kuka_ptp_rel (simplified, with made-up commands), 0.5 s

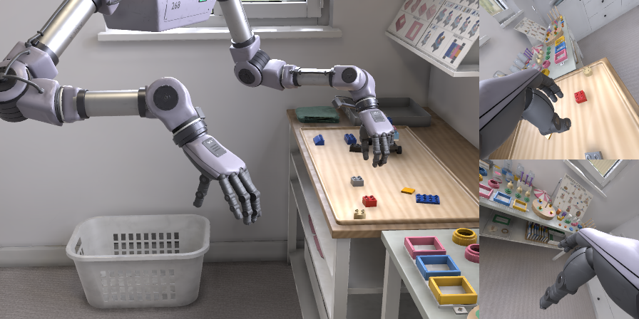R joints -24 51 126 26 -59 32, 397 -406 254, 0 0 -100, 100 0 0, 96, tips 15 -12 123, 26 105 124, 5 106 125, -16 106 122, -40 102 103. L joints 0 23 95 49 -66 -44, 456 335 119, 1 -1 -100, -75 66 -2, 44, tips 15 -17 124, 23 -77 125, 5 -77 125, -11 -40 66, -27 -38 60. Torso joints 736. Base. Camera 921 -1344 732, -44 83 -34, 89 46 -1

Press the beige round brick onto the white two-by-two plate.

L: PTP_REL {A1 8.69, A2 -16.44, A3 -8.74, A4 -9.43, A5 -11.76, A6 -19.69}
L: GRIP(44.6)
